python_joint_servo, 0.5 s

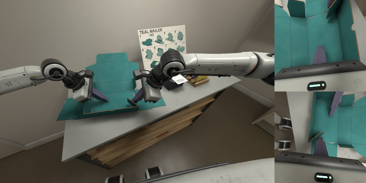R joints 94 44 -93 121 -96 62 -11, 436 -53 53, 24 40 -88, 97 -7 23, 0. L joints 91 46 -96 103 -85 60 -35, 500 106 19, 17 -41 -90, -98 -3 -17, 0. Torso joints 248. Base. Head -10 46. Camera 148 -14 419, 69 -12 -72, -17 -98 0
right.servo_j([1.639, 0.773, -1.620, 2.105, -1.682, 1.079, -0.184])
right.gripper.move(0.000)
left.servo_j([1.593, 0.807, -1.670, 1.805, -1.481, 1.039, -0.609])
left.gripper.move(0.000)
torso.move(0.248)
base.move(0.000, 0.000, 0.000)
head.move(-0.175, 0.801)

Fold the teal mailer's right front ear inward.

right.servo_j([1.612, 0.698, -1.636, 2.139, -1.777, 1.072, -0.055])
left.servo_j([1.581, 0.801, -1.679, 1.798, -1.485, 1.034, -0.613])
head.move(-0.172, 0.801)
